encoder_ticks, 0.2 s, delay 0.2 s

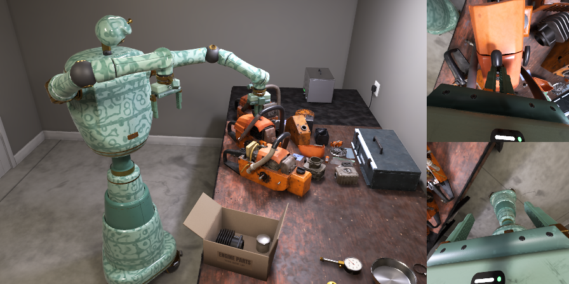R joints 119 9 -97 86 -99 109 -139, 412 10 1303, 0 0 -100, 0 -100 0, 110. L joints 106 69 -125 65 129 -86 168, 438 588 1089, -1 0 -100, 50 86 0, 8. Torso joints 482. Camera 1456 -810 1897, -60 63 -49, 72 69 -1
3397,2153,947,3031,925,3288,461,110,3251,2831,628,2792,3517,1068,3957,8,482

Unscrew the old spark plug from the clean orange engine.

3399,2152,948,3029,926,3290,460,110,3226,2838,674,2795,3497,1050,3432,23,481
